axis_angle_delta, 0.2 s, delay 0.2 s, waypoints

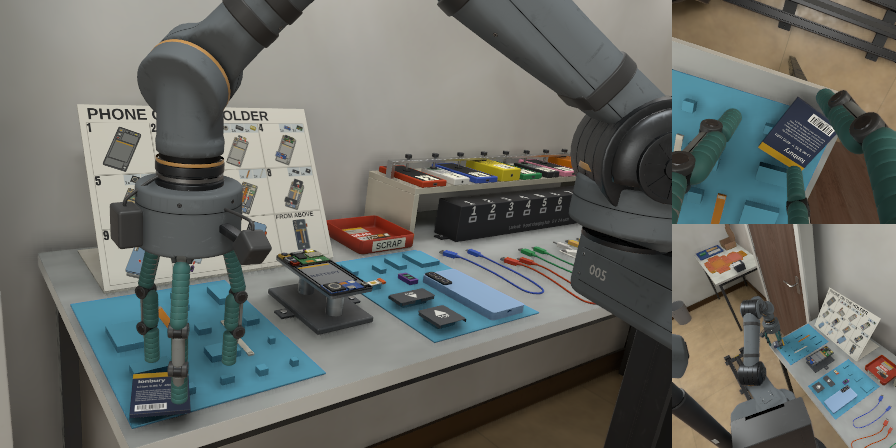R 591 -113 51, -1 0 -100, 25 97 -1, 80. Base. Camera 647 439 390, -34 -89 -30, -94 32 10

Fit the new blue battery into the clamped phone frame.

position: 3.3 2.1 -0.6; rotation: 0.03 -0.10 0.99 9.1
base: 0.0 0.0 0.0
